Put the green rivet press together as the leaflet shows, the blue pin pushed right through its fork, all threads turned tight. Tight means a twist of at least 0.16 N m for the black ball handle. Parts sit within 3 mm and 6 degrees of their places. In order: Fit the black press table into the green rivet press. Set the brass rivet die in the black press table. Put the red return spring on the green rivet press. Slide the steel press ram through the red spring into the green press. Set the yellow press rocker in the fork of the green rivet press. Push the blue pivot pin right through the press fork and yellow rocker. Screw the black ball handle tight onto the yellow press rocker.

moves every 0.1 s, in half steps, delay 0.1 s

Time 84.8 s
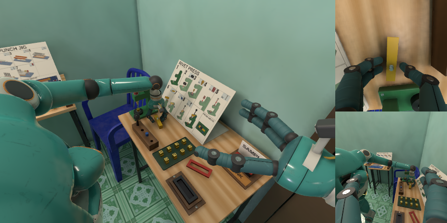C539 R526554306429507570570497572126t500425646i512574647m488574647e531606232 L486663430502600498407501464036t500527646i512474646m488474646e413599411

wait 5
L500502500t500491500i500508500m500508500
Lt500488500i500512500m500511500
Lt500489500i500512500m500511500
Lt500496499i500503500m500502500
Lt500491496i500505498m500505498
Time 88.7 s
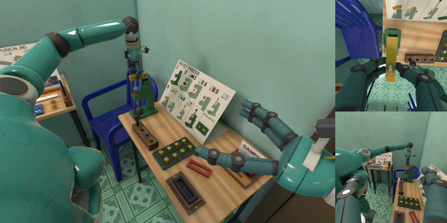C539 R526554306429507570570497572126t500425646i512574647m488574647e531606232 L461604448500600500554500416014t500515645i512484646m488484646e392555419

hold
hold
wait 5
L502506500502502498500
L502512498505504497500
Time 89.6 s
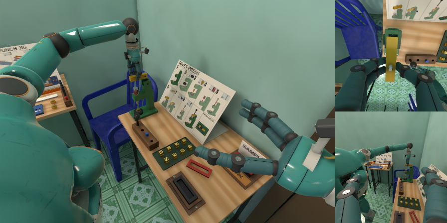C539 R526554306429507570570497572126t500425646i512574647m488574647e531606232 L461605448500600500554500416014t500515645i512484646m488484646e392555419

L502514498505502497500
L500514500i500517493m500516493
L500518500
L500520500
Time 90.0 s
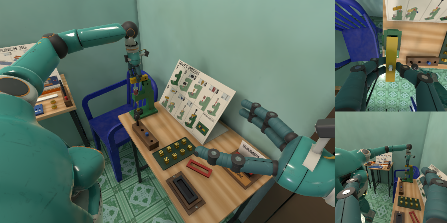C539 R526554306429507570570497572126t500425646i512574647m488574647e531606232 L461608448502600503553502415014t500516645i512484646m488484646e390556419

L502522500502502500500
L502522500
L502518500
L502512502
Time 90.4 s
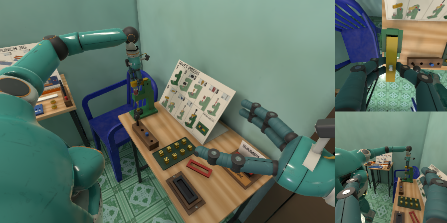C539 R526554306429507570570497572126t500425646i512574647m488574647e531606232 L461613448502600504552502415014t500516645i512484646m488485646e390558419

L502506502
L502500502
hold
hold
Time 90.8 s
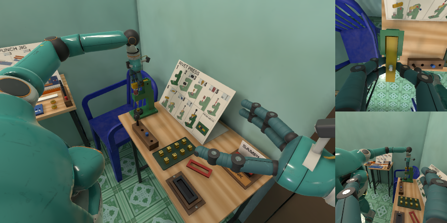C539 R526554306429507570570497572126t500425646i512574647m488574647e531606232 L462615448502600504552502415014t500516645i512484646m488485646e390559420

hold
L502498500t500491497i500509497m500508498
Lt500499500i500501500m500501500
Lt500501500i500499500m500499500
Lt500502500i500497500m500497500
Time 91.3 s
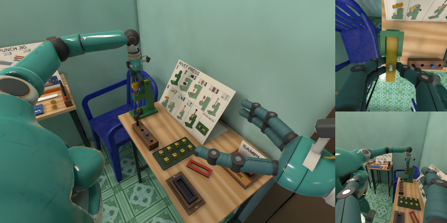C539 R526554306429507570570497572126t500425646i512574647m488574647e531606232 L462615448502600504552502415016t500517646i512484647m488484646e391559420

Lt500503499i500496499m500496499
L500496498t500507500i500493500m500493500
L499480496m500495500
L500462492i500496500
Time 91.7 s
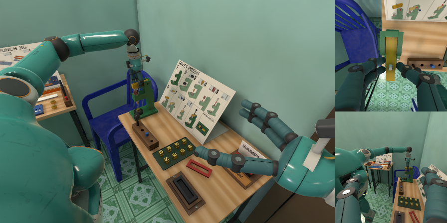C539 R526554306429507570570497572126t500425646i512574647m488574647e531606232 L462615448502600504552502415024t500521645i512479646m488480646e391559420

L505452476498502500500t500502500m500498500
L509454455498506500500
L518474431500510500500
L524500411500514502500e506494501
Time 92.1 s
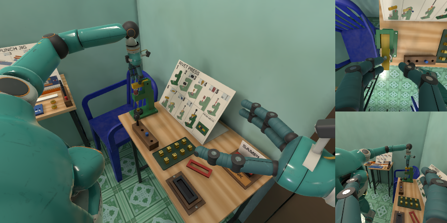C539 R526554306429507570570497572126t500425646i512574647m488574647e531606232 L463605443502600503550502414032t500525645i512476647m488476646e390556419

L527524404498518502500
L527538406496518501500
L524550411496518501500
L523560417498520502500
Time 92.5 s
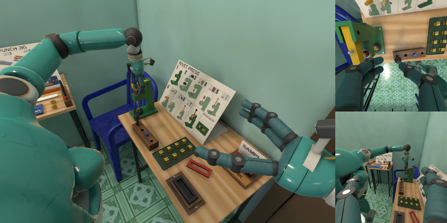C539 R526554306429507570570497572126t500425646i512574647m488574647e532606232 L468609422501600502539502408033t500525645i512475647m488476646e393557420

L523568424498520502500
L521576426498518500500
L518580433498518500500
L518580439498516500500
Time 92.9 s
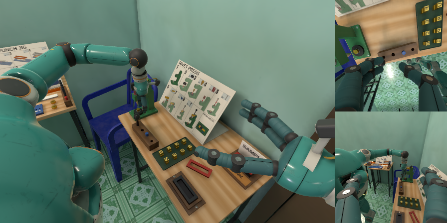C539 R526554306429507570570497572126t500425646i512574647m488574647e532606232 L473624405500600501526501403033t500525645i512475647m488476646e399566420

L513576454498512500500
L506568472498508500500
L502548489500504500500
L502528498
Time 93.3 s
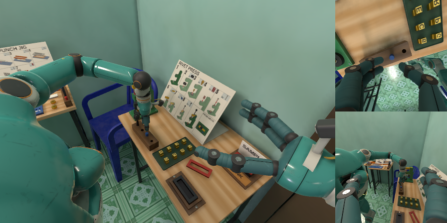C539 R526554306429507570570497572126t500425646i512574647m488574647e532606232 L475640394500600500516500401033t500525645i512475647m488476646e405576419

L500514500
L500508500
hold
hold
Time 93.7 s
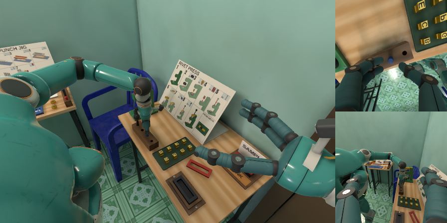C539 R526554306429507570570497572126t500425646i512574647m488574647e532606232 L476645394500600500516500401033t500525645i512475647m488476646e405578419

hold
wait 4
L498512498498500500500e500498500
L497524497
L498528498498500500500
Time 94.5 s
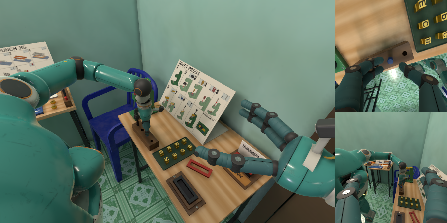C539 R526554306429507570570497572126t500425646i512574647m488574647e532606232 L475646394500600499516499401033t500525645i512475647m488476646e405578419

L498528498
L500520498
L500514500
L500508500
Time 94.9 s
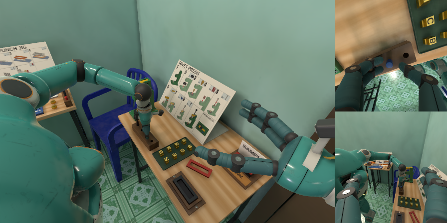C539 R526554306429507570570497572126t500425646i512574647m488574647e532606232 L475652393499600499516499401033t500525645i512475647m488476646e405581418

L500504500
L500502500
hold
hold
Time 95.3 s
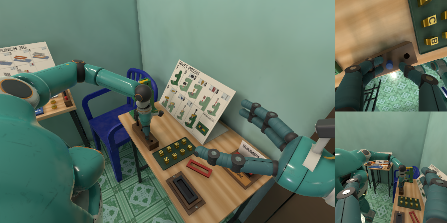C539 R526554306429507570570497572126t500425646i512574647m488574647e532606232 L475653393499600499516499401033t500525645i512475647m488476646e405581418

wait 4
Lt500495500i500505500m500504500
hold
Lt500495500i500505500
L502500500t500495500i500505500m500504500
Lt500495500i500505500m500504500
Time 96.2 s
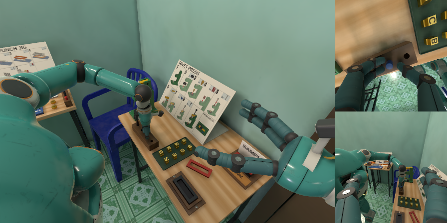C539 R526554306429507570570497572126t500425646i512574647m488574647e532606232 L475653393499600499516499401024t500521645i512480647m488479646e405581418

Lt500495500i500505500m500504500
Lt500495500i500505500m500504500
Lt500495500i500505500m500504500
Lt500495500i500505500m500504500
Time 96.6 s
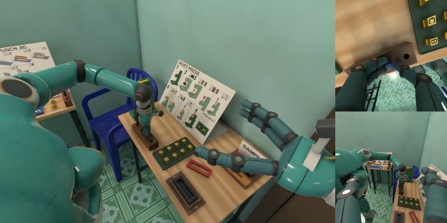C539 R526554306429507570570497572126t500425646i512574647m488574647e532606232 L475653393499600499516499401013t500515645i512485647m488483646e406581418

Lt500495500i500505500m500504500
Lt500499500i500501500m500499500
Lt500492496i500506497m500505498
Lt500485492i500512494m500512495
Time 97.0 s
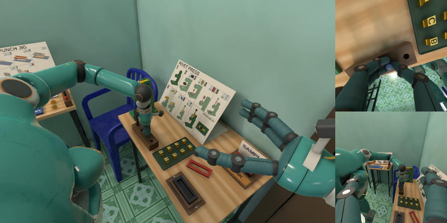C539 R526554306429507570570497572126t500425646i512574647m488574647e532606232 L475652393499600499516499401008t500512646i512489647m488485647e406581418

hold
L500490500i500508497m500513495
L500472500
L500458500500502500500i500504499
